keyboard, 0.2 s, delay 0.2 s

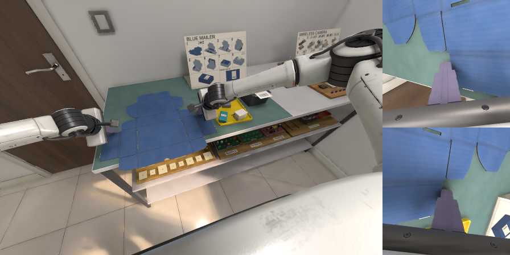R 43 456 509, -17 81 56, -24 -59 77, 0. L -367 456 381, -17 81 56, 24 58 -77, 0. Base. Head -17 49. Camera 1325, 0 75 66, 100 0 0

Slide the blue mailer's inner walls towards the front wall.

R> d7 s25 L> d7 s26
